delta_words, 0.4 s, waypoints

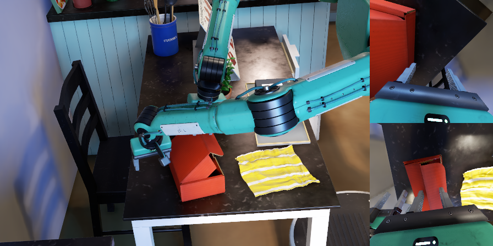R -17 892 1275, -20 98 -5, 95 20 24, 41. L -178 949 1205, -12 93 34, -96 -1 -29, 80. Base. Camera 1043, -4 56 83, 100 8 0

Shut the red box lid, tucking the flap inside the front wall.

R down 1 tipaway 0 close 1 L left 9 down 56 away 30 tipnear 1 cw 2 tipright 1 B500500500
